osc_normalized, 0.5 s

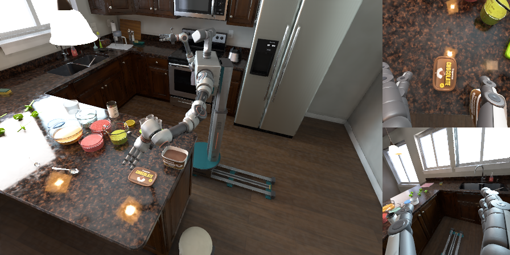R 473 -514 477, 99 10 -7, 9 -99 -7, 126, tips 0 -75 145, 23 74 147, 0 74 147, -23 74 147. L 471 819 216, 41 -15 -90, -35 -94 0, 126, tips 0 76 145, 23 -102 130, 0 -74 147, -23 -102 130. Base. Camera 214 1554 1005, -3 -78 -63, -100 1 4

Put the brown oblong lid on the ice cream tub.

[0.001, 0.001, -0.305, 0.000, 0.000, 0.000, -1.00, 0.000, 0.000, 0.000, 0.000, 0.000, 0.000, 0.000, 0.000, 0.000, 0.000, 0.000, 0.000, 0.000, 0.000, -0.301, 0.000, 0.000, 0.000, -1.00, 0.000, 0.000, 0.000, 0.000, 0.000, 0.000, 0.000, 0.000, 0.000, 0.000, 0.000, 0.000, 0.000, 0.000, 0.000]
